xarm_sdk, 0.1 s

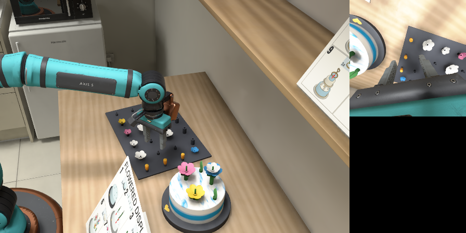R 686 3 140, 2 -1 -100, -76 64 -3, 57. Camera 670 -948 982, 7 79 -61, 100 -8 1
arm.set_servo_cartesian([686.2, 2.7, 139.6, -178.5, 0.3, -130.2])
arm.set_gripper_position(439)

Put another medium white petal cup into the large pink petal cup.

arm.set_servo_cartesian([648.0, 38.4, 96.4, -179.8, 0.3, -130.7])
